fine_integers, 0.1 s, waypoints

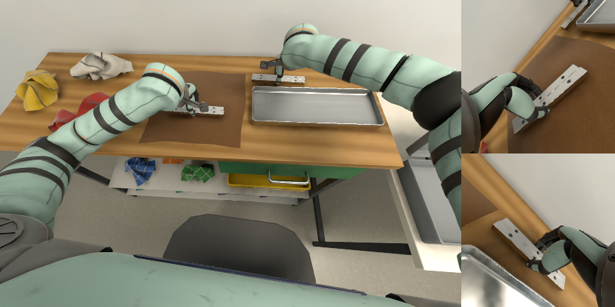R 665 -72 862, 0 0 -100, 100 4 0, 24, tips 12 23 104, 17 59 105, 3 59 105. L 488 181 878, 0 0 -100, -100 -7 0, 24, tips 13 -23 104, 18 -59 105, 3 -60 105. Base. Head 8 55. Camera 147 11 1313, 43 8 -90, 14 -99 -2
66531,-7160,86217,-21769,-22637,-35,2373,1242,2287,10397,1735,5897,10512,297,5942,10501,48848,18060,87848,23005,-21374,-14,2390,1312,-2300,10369,1816,-5902,10523,339,-5998,10477,0,0,0,1384,9597

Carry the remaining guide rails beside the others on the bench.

66484,-7086,86312,-21910,-22593,27,895,1479,5408,8990,1657,3662,9691,347,4823,10148,48881,18035,87633,23009,-21378,-10,988,1685,-5397,8969,1657,-3633,9726,346,-4893,10126,1,44,2,1413,9597
